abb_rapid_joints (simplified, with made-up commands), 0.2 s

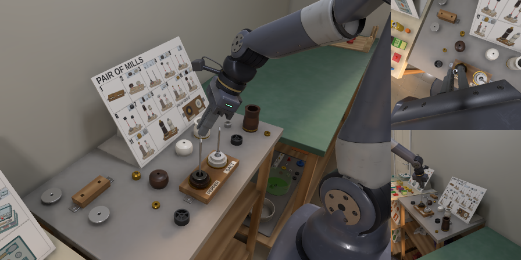R joints 22 11 110 31 51 100, 427 -50 204, 34 30 -89, 64 -77 -1, 12. Torso joints 532. Base. Camera 95 489 648, 45 -68 -58, -83 -55 1
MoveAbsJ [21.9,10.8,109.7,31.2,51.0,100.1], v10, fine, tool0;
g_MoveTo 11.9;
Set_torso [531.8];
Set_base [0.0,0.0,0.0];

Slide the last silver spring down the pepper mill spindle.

MoveAbsJ [21.8,11.6,110.4,32.0,49.5,99.1], v40, fine, tool0;
g_MoveTo 0.0;
Set_base [-0.1,0.0,0.0];
